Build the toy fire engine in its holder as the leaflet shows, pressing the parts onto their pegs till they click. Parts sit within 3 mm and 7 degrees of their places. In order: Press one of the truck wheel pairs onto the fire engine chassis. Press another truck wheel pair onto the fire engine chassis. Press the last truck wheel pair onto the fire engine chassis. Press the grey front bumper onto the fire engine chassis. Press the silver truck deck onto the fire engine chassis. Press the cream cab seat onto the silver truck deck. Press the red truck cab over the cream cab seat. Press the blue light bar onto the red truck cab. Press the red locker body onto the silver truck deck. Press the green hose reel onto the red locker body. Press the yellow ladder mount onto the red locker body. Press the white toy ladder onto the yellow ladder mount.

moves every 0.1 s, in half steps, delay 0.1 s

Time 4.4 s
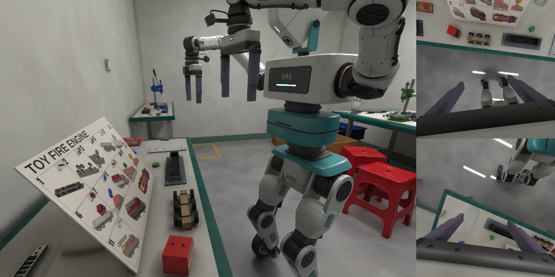C518 R483533502500600500544500410128e533458558 L525519402500600500456500590128e584468358

hold
B505500495
B517500482
R497502500 B533499465
B546498453
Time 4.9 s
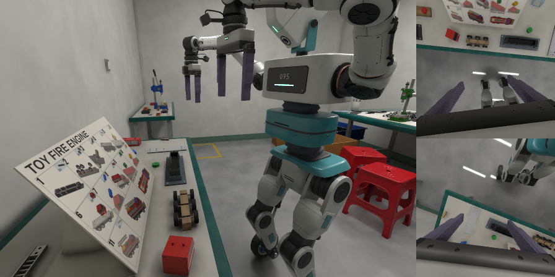C518 R481532505499600500540500409128e532458558 L519519403499600500459500591128e579468357

R496504501 L493504501 B551498447
B549498449
B541498457
R501498501 B527499471
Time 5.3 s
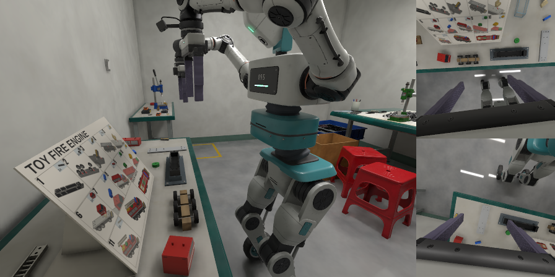C518 R466533518500600500524500403128e527458563 L486519412500600500475500597128e535468357

B511499488
R506496497 L507496499 B509500497
B521500497
R494502497 B538500493
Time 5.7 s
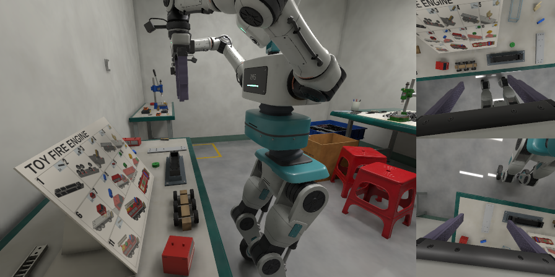C518 R463532520499600500522500402128e523458563 L480518413499600500478500598128e525468357

B548499490
B551499489
B546500490
B535500493
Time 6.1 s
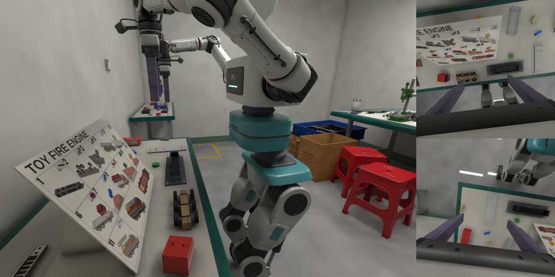C518 R444533519500600500519500402128e509458561 L458519412500600500481500598128e507468355

B519500496
R504498502
hold
hold
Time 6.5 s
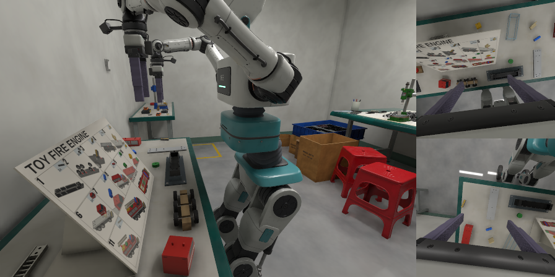C518 R438533519500600500518500402128e500458560 L451519412500600500482500598128e496468354

hold
hold
hold
hold
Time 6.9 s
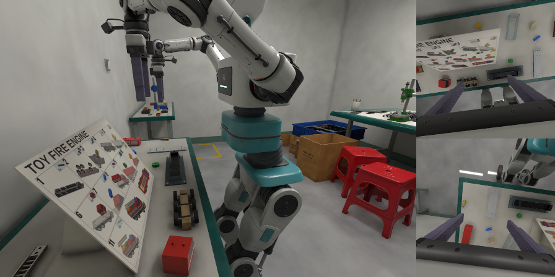C518 R438533519500600500518500402128e501458560 L451519412500600500482500598128e496468354

L506512492500492500468
L515526481500482500500
L527544464500466500500
L537562449500452500500
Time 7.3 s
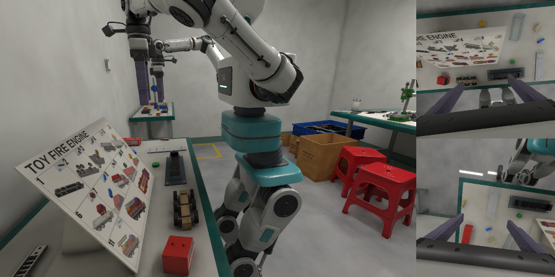C518 R438533519500600500518500402128e501458560 L453523409500600500472500596128e497469351

L546576438500442500500
L549582432501436499500e555526430
L550584431501434499500
L553584431500434500500
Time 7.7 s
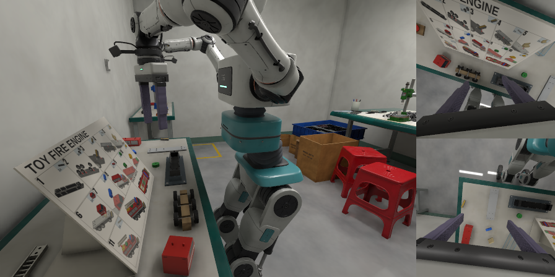C518 R438533519500600500518500402128e501458560 L464540394500600500432499574096e507474336

L553586431500434500500
L550586431499434499500
L550584431499434499500
L552584432500434500500
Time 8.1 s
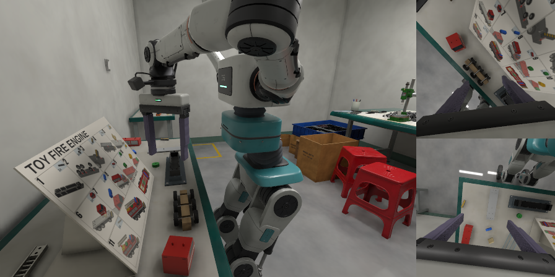C518 R438533519500600500518500402128e501458560 L477562377500600500403500525096e525487320

L547584436500440500500e572546465
L541582445499448499500
L528572463499464499500
L518562478500478500500
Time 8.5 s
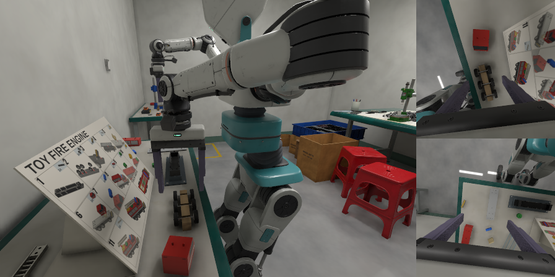C518 R438533519500600500518500402128e501458560 L485578366500600500401500488096e537495315

L506544489500490500500
L502526496
L500512500
hold
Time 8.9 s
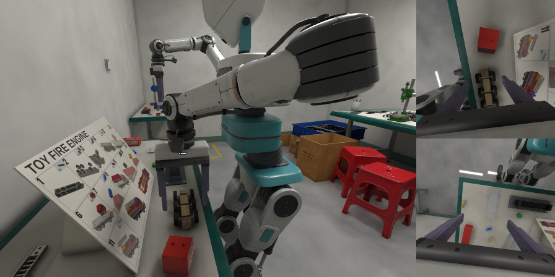C518 R438533519500600500518500402128e501458560 L487587364500600500402500481096e539500313

hold
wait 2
L500506500
L500516500
L500528500
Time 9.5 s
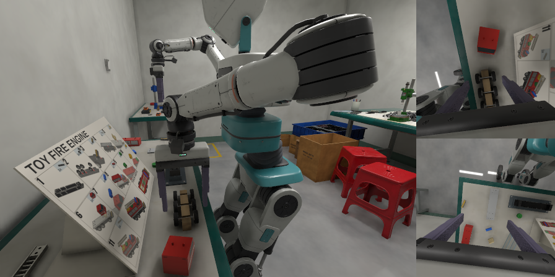C518 R438533519500600500518500402128e501458560 L487588364500600500402500482096e539500314

L499536499e490516501
L500540497e496522498
L500538497e493518501
L500528500499502501500e494512500
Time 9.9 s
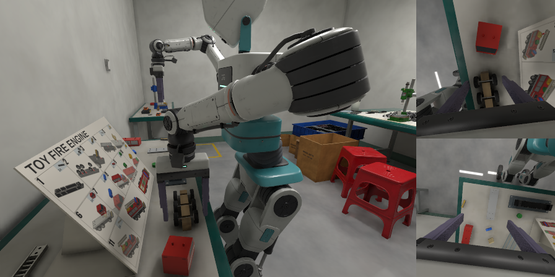C518 R438533519500600500518500402128e501457560 L487596364500600500402500481096e537503314

L500518500
L500508500
L500502500
hold
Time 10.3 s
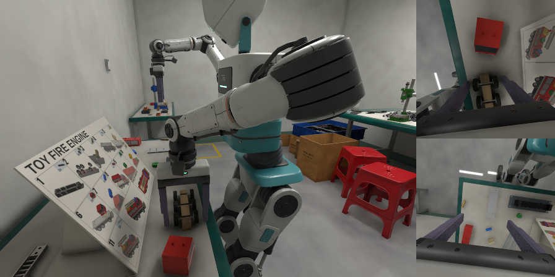C518 R438533519500600500518500402128e501458560 L487599364500600500402500482096e536505314

hold
L500500500500500500460
L500500500500500500460
L500500500500500500460
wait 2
L500500500500500500460
L500500500500500500490
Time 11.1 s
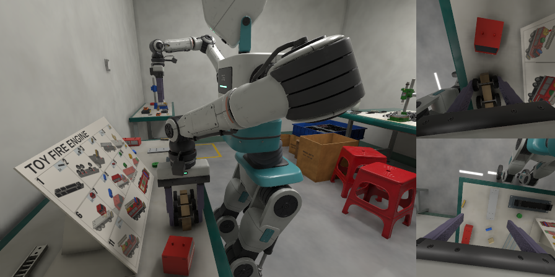C518 R438533519500600500518500402128e501458560 L487599364500600500402500482066e536505314

L500500500500500500490
L500496500500500500490
L500488500
L499470501
L500450503
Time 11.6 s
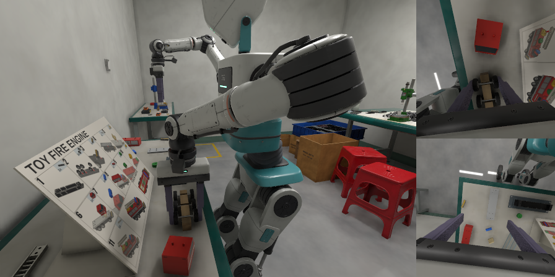C518 R438533519500600500518500402128e501458560 L487597364500600500402500482066e536505314

L498436516
L490428534
L483430557
L478440579e420458529
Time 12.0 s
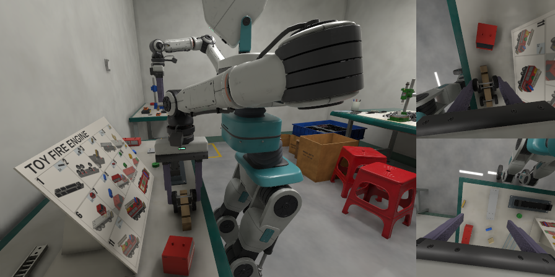C518 R438533519500600500518500402128e501458560 L485583369499600499402499482066e536501314

L474456593501500499500e405454542
L471472601e399464553
L468486607e397472566
L468496609e400480578
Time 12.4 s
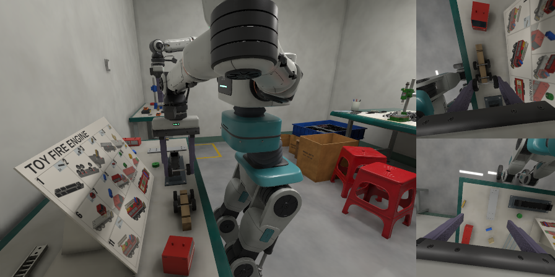C518 R438533519500600500518500402128e501457560 L479574390500600499402500482066e515492323

L470500611501498501500e407488585
L470504611e415496591
L470514605e428502590
L473524597e441510583
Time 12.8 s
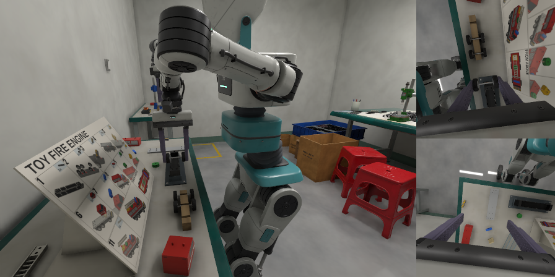C518 R438533519500600500518500402128e501457560 L472575415500600499402500481066e494489342

L479534577e455520567
L484542550e470524547
L489540527
L495530510
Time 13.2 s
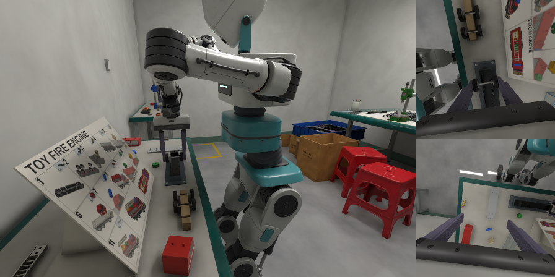C518 R438533519500600500518500402128e501457560 L468583429500600499402500481066e483492359

L500518500
hold
hold
hold
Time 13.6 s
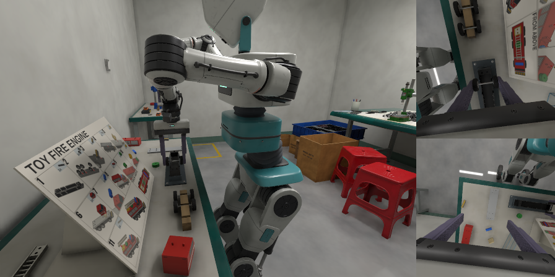C518 R438533519500600500518500402128e501458560 L468586430500600500402500481066e482495360

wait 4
L499504501
L499508501
L499512501501500499500
L499516501
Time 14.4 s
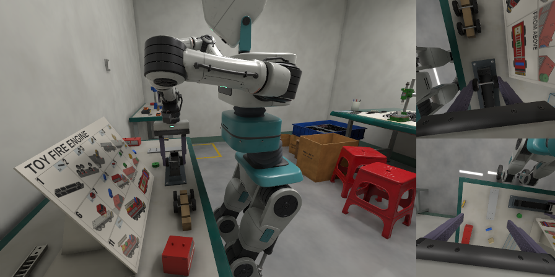C518 R438533519500600500518500402128e501458560 L468587430500600500402500481066e481495360

L500518500
L501520501
L500522500
L500522500
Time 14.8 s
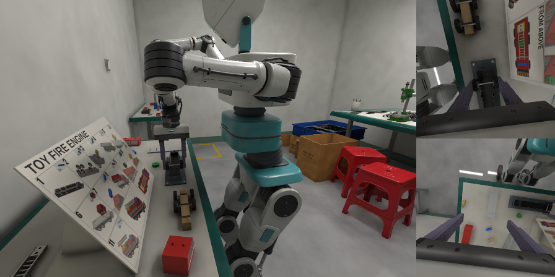C518 R438533519500600500518500402128e501458560 L468591430501600500402501481066e481498361

L500524500
L500524500
L500520500
L500514500
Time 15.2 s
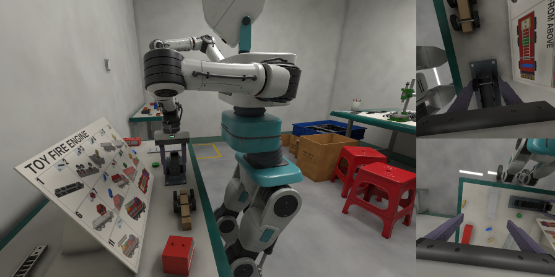C518 R438533519500600500518500402128e501458560 L468596430501600500402501481066e480501361

hold
hold
L500502500500502500530
L500500500
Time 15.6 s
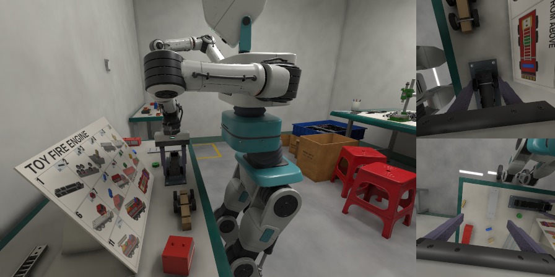C518 R438533519500600500518500402128e501458560 L468597430500600500402500482066e480502361

hold
hold
hold
L500498500
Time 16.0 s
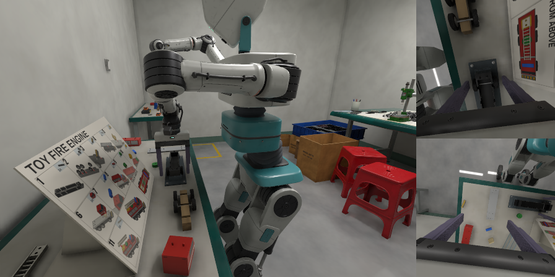C518 R438533519500600500518500402128e501458560 L468597430500600500402500482096e480502361

L500492500
L500482500
L502464493
L503446483
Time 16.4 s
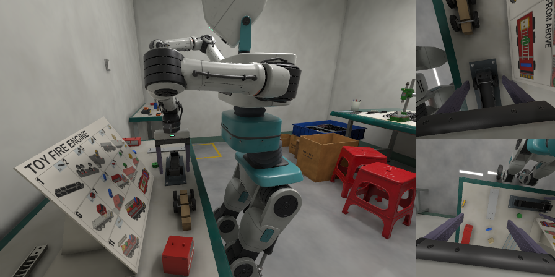C518 R438533519500600500518500402128e501458560 L468594430500600500402500482096e480501361

L511436465
L517434445e537454443
L524444426
L527458412
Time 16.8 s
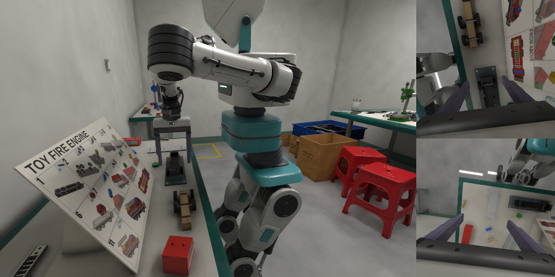C518 R438533519500600500518500402128e501458560 L470580421499600501402500482096e486492352

L530476403
L532488396
L533498395
L532506396e593512432
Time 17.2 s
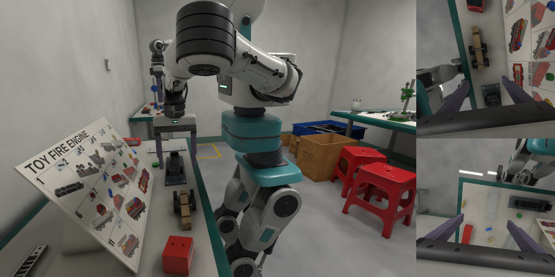C518 R438533519500600500518500402128e501458560 L477575399499600501402500482096e502490333

L530520406
L524530423
L517538448
L509542469
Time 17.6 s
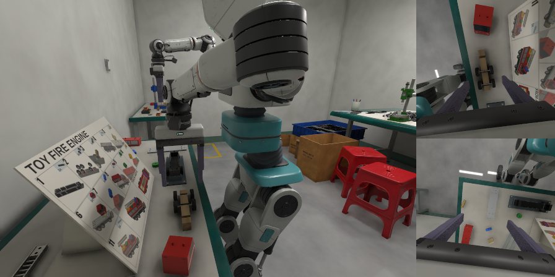C518 R438533519500600500518500402128e501458560 L483580380500600501402500482096e523495319

L503534486497500500500
L500522497
L500512500
hold
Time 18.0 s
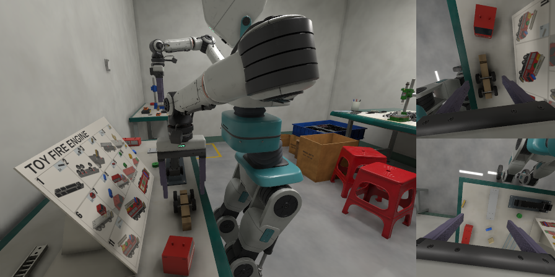C518 R438533519500600500518500402128e501458560 L484587377500600500402500482096e525499317

hold
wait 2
L499506501
L499514501
L500526500
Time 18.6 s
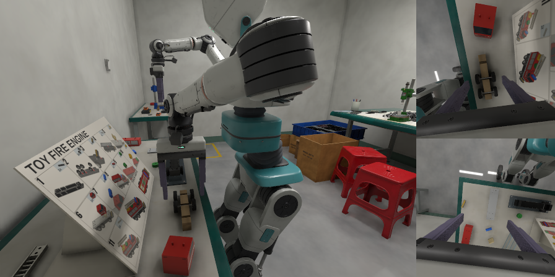C518 R438533519500600500518500402128e501458560 L484588377500600500402500482096e525499317

L501536499
L500540500
L500538500e489506502
L500528500500498500500
